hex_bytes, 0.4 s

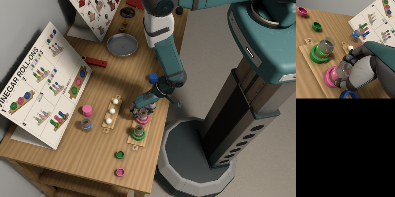R 52 926 525, 1 100 -2, -98 0 -18, 31, tips 15 22 124, 24 68 126, 6 68 125. Base. Camera 987, 7 84 54, 100 -8 0

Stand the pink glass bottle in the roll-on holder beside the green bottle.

8008008008008008007F680A7AF8017F788B80180087D802800800800
